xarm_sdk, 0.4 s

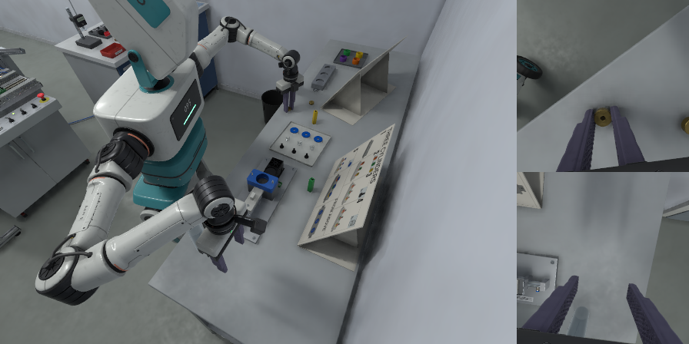R 380 -371 208, 0 0 -100, -26 -97 0, 72. L 406 486 14, 0 0 -100, 68 73 0, 24. Base. Camera 534 -619 872, -17 61 -77, 97 22 -4
right.set_servo_cartesian([379.8, -371.1, 208.4, -179.8, 0.0, -15.2])
right.set_gripper_position(481)
left.set_servo_cartesian([406.0, 486.5, 14.1, 179.9, 0.0, 137.3])
left.set_gripper_position(158)
base.move(0.0, 0.0, 0.0)

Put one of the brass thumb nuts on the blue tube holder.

right.set_servo_cartesian([380.0, -370.8, 208.4, -179.8, 0.1, -15.3])
left.set_servo_cartesian([405.9, 486.5, 27.4, 179.9, 0.0, 137.3])
left.set_gripper_position(1)
